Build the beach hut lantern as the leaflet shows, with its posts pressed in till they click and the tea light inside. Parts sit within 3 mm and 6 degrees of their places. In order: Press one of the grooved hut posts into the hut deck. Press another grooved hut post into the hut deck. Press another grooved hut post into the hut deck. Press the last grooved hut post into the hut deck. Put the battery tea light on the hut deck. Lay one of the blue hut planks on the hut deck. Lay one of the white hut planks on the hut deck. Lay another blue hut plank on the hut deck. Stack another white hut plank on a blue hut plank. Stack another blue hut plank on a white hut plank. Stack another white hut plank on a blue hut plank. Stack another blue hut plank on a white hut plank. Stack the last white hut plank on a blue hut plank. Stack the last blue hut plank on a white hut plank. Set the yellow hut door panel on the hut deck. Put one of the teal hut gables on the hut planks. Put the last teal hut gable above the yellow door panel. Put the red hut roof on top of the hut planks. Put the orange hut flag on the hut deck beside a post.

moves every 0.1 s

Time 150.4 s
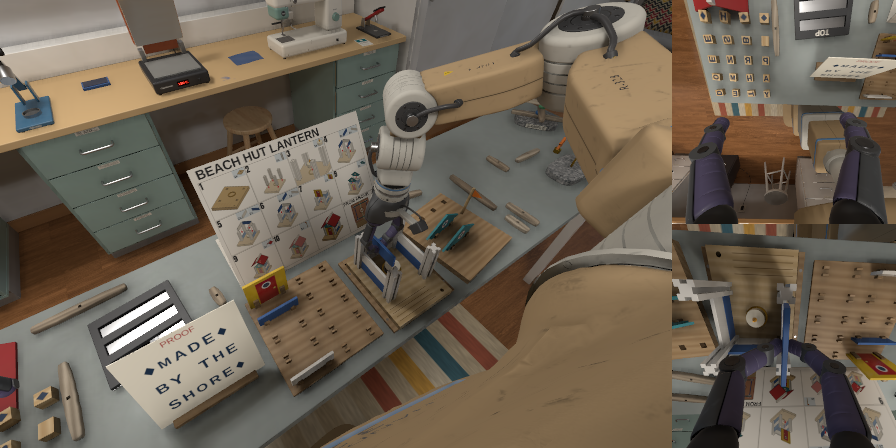C548 R521628355497600498417496445000t500492645i500509646e569534348 L403579264500600500579500561126t500575646i500426647e381503216 E462548

hold
R501501499
hold
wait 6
R499501498
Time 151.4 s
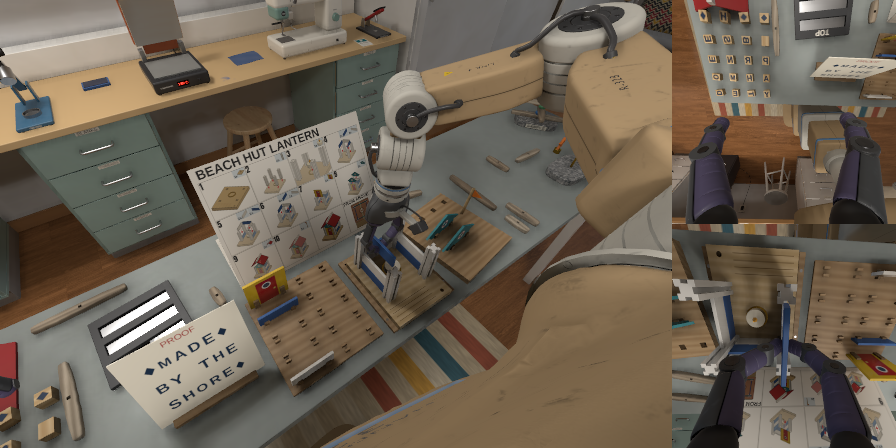C548 R521629355497600498417496444000t500492645i500509646e569534348 L403579264500600500579500561126t500575646i500426647e381503216 E462548

hold
hold
R500500498
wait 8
R501501499
hold
R501502500
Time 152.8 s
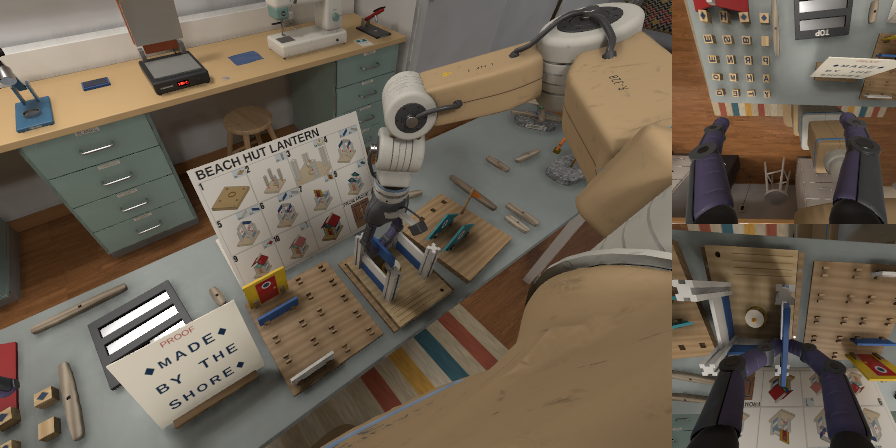C548 R520629355497600498417496444000t500492645i500509646e569534348 L403579264500600500579500561126t500575646i500426647e381503216 E462548

R501503499
R501503499
R500503499
R500503499
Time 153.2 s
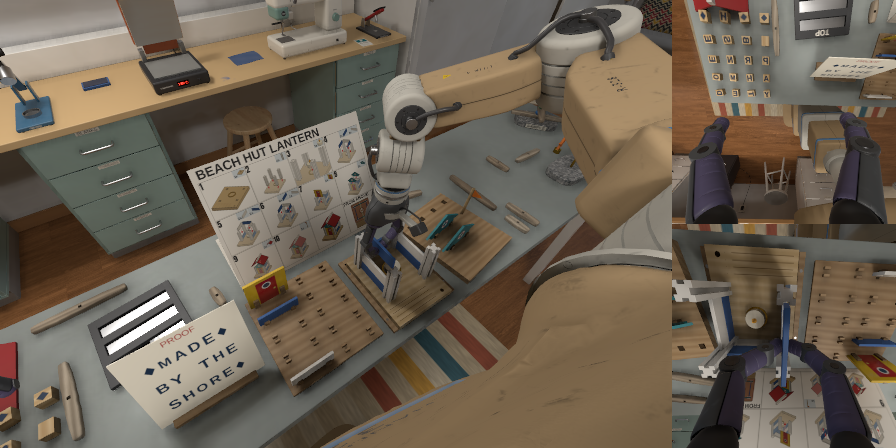C548 R521630355497600498417496444000t500492645i500509646e569535348 L403579264500600500579500561126t500575646i500426647e381503216 E462548

R500504499
R500505499
R501505499
R501504499
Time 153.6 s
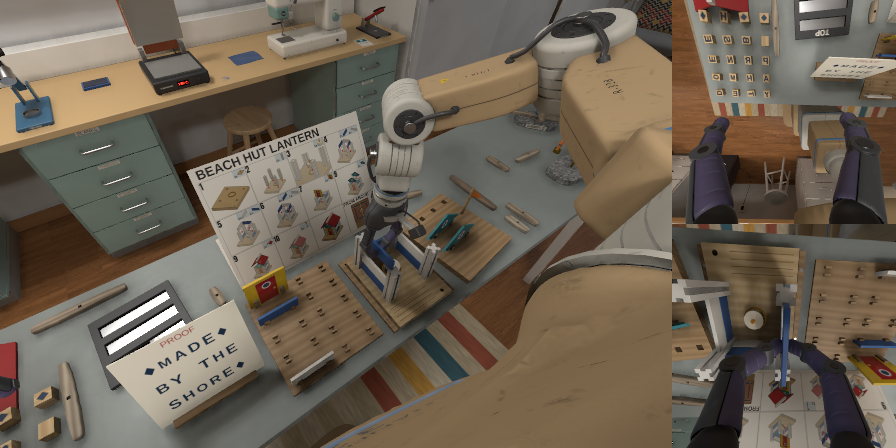C548 R521631355497600498417496444000t500492645i500509646e569536348 L403579264500600500579500561126t500575646i500426647e381503216 E462548

hold
hold
hold
R500509499
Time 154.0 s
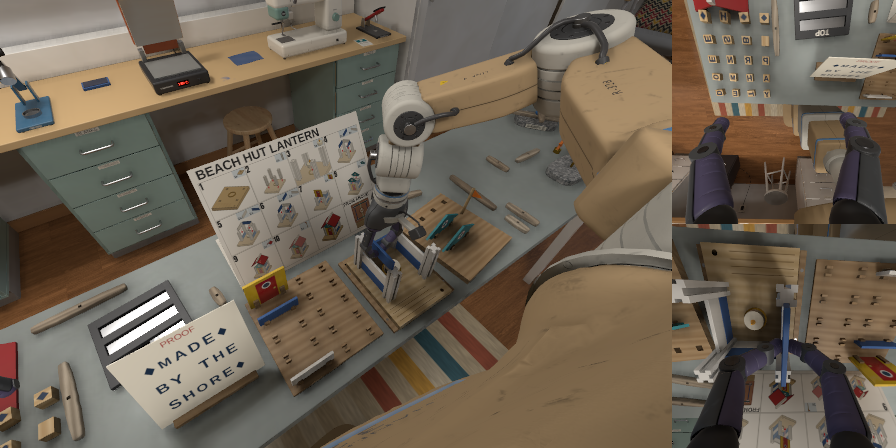C548 R521632355497600498417496444000t500492645i500509646e569536348 L403579264500600500579500561126t500575646i500426647e381503216 E462548

R500517499
R500520499
R500518499
R501513499
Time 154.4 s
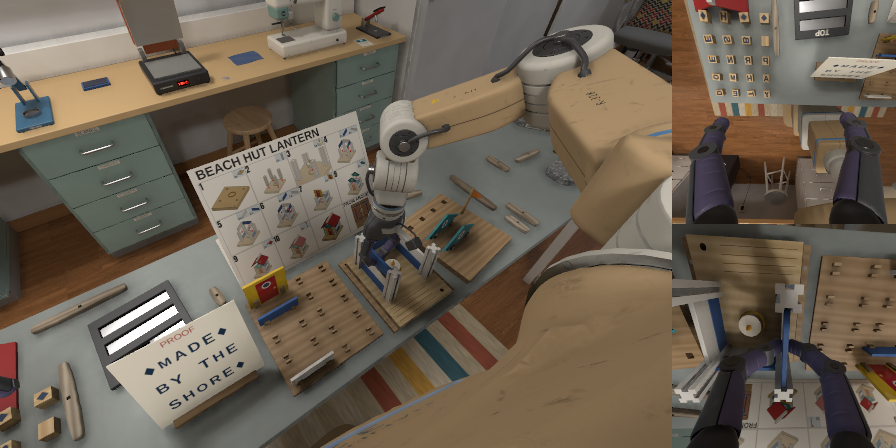C548 R521640355497600498417496444000t500492645i500509646e567540348 L403579264500600500579500561126t500575646i500426647e381503216 E462548

R501508499500501500500t500512494i500481491
Rt500504498i500493497
R500501499t500499500i500501500
Rt500497500i500503500
Rt500495500i500505500
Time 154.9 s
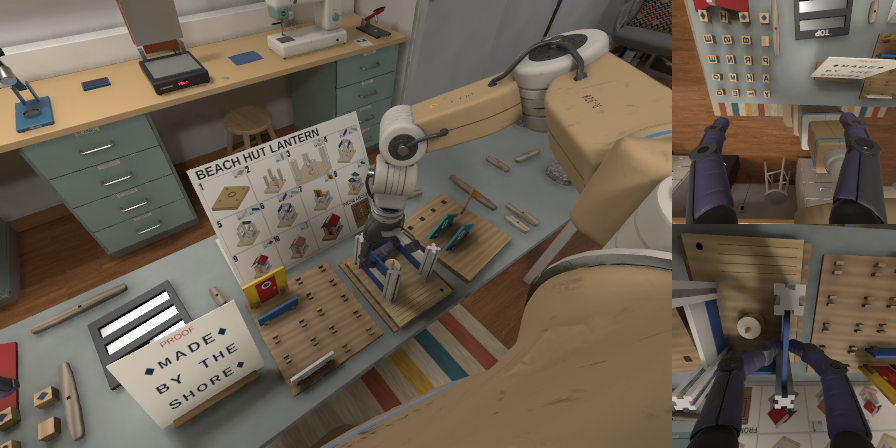C548 R521641355497600498417496445004t500490646i500511646e566541348 L403579264500600500579500561126t500575646i500426647e381503216 E462548

Rt500494500i500505500
hold
Ri500502500
hold
hold
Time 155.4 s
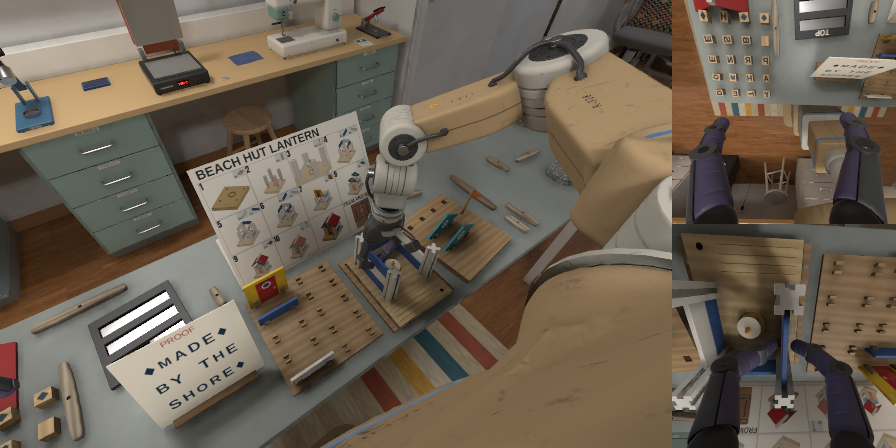C548 R521641355497600498417496445015t500484646i500515646e566541348 L403579264500600500579500561126t500575646i500426647e381503216 E462548

R500486499
R500470498500499500500
R497463493500497500500
R493465486500494500500e497479501 Le501499501
